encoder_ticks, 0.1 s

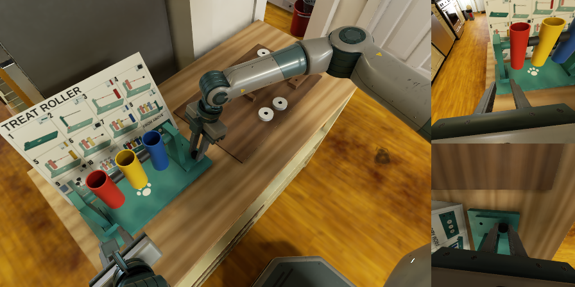R joints 89 22 -98 84 -86 66 157, 687 -18 919, 7 28 -96, -99 11 -4, 27. L joints 28 39 -16 133 -151 98 36, 627 314 988, 74 -1 -67, -1 -100 0, 40. Torso joints 710. Base. Camera 358 244 1623, 37 -40 -84, -73 -68 0
3066,2297,933,3005,1073,2794,3837,27,2370,2496,1863,3562,334,3158,2461,40,710,0,0,2048

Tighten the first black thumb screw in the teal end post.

3066,2297,933,3004,1073,2794,3836,25,2370,2496,1864,3562,334,3158,2461,40,710,0,0,2048
